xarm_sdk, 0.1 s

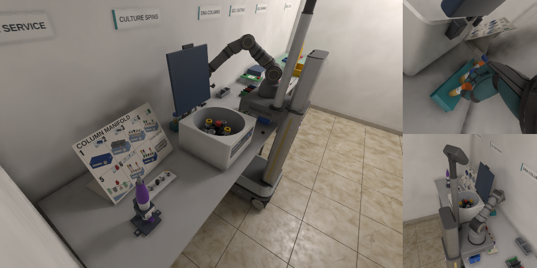R 412 365 881, -1 0 -100, 4 100 0, 16, tips 13 25 104, 18 54 105, 4 54 105. Base. Camera -283 1313 1517, 44 -66 -60, -81 -59 5
arm.set_servo_cartesian([411.6, 364.8, 881.0, -179.9, -0.4, 177.4])
arm.set_gripper_position(169)
arm.move_thumb(12.9, 25.4, 103.6)
arm.move_index(17.7, 53.9, 104.8)
arm.move_middle(3.5, 54.3, 105.1)
base.move(0.0, 0.0, 0.0)

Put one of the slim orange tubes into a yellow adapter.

arm.set_servo_cartesian([412.1, 364.9, 898.5, -179.9, -0.4, 177.4])
arm.set_gripper_position(11)
arm.move_thumb(13.7, 37.6, 100.1)
arm.move_index(17.3, 47.1, 102.9)
arm.move_middle(3.5, 49.6, 103.3)
base.move(-0.1, 0.0, 0.0)
